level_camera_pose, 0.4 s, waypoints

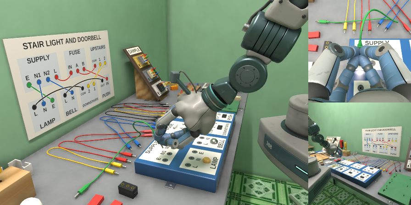R 12 283 534, -67 68 30, 73 52 44, 2, tips 0 -12 158, 13 0 159, 0 9 157, -9 0 157. Base. Camera 396, -2 33 94, 100 5 0
R503571383433568530573552544002t500500500i500500500m500500500r500500500 B500500500

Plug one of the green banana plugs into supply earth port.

R503578384431566530571553545000t500522486i468500478m500473481r527500480
